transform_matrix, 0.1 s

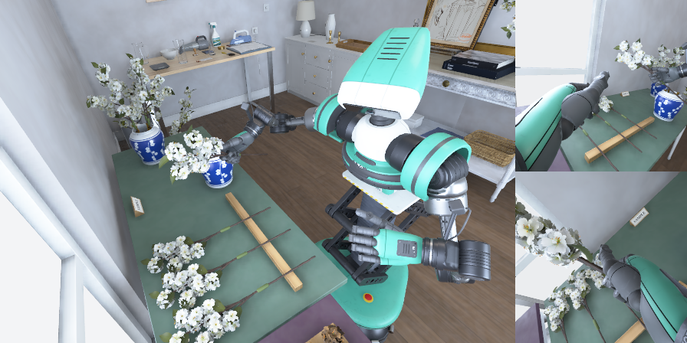R 546 -196 1063, 51 72 -47, 69 -67 -28, 0, tips 54 100 77, 22 50 74, 5 48 61, -12 45 57, -29 48 62. L 381 237 1047, 2 -84 -54, -89 24 -39, 0, tips 64 -95 80, 22 -64 95, 5 -66 100, -12 -61 95, -30 -56 82. Base. Camera 781 525 1591, -34 -73 -60, -88 47 -9
right matrix: 0.518 0.687 0.510 0.546 0.178 -0.670 0.721 -0.196 0.837 -0.282 -0.469 1.063; gripper: 0.000; thumb: 0.054 0.100 0.077; index: 0.022 0.050 0.074; middle: 0.005 0.048 0.061; ring: -0.012 0.045 0.057; little: -0.029 0.048 0.062
left matrix: -0.460 -0.888 0.017 0.381 -0.488 0.237 -0.840 0.237 0.742 -0.395 -0.542 1.047; gripper: 0.000; thumb: 0.064 -0.095 0.080; index: 0.022 -0.064 0.095; middle: 0.005 -0.066 0.100; ring: -0.012 -0.061 0.095; little: -0.030 -0.056 0.082
base: 0.000 0.000 0.000

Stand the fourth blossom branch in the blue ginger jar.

right matrix: 0.406 0.819 0.405 0.520 0.141 -0.495 0.858 -0.173 0.903 -0.291 -0.316 1.102; thumb: 0.055 0.100 0.078; index: 0.022 0.050 0.072; middle: 0.005 0.049 0.058; ring: -0.012 0.046 0.055; little: -0.029 0.048 0.061
left matrix: -0.460 -0.888 0.018 0.381 -0.489 0.237 -0.840 0.237 0.741 -0.395 -0.543 1.047; thumb: 0.065 -0.096 0.080; index: 0.023 -0.064 0.095; middle: 0.005 -0.066 0.101
